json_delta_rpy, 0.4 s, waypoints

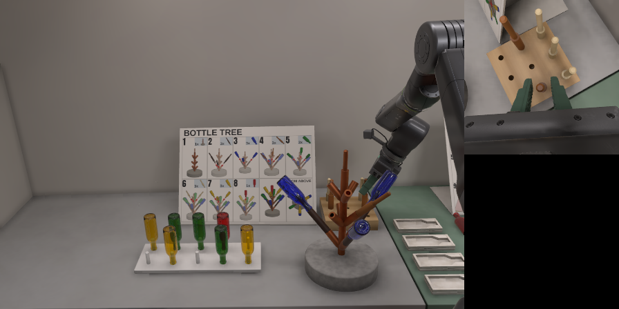R 540 -448 100, 48 13 -87, 26 -97 -1, 27. Base. Camera -10 685 712, 64 -67 -37, -73 -68 -5

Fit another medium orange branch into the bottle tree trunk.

{"arm": {"position": {"x": 0.6, "y": -0.1, "z": -0.3}, "rotation": {"roll": -0.2, "pitch": 0.1, "yaw": 0.0}, "grip": 0.00}, "base": {"forward": -0.1, "left": 0.1, "turn_left": 0.0}}
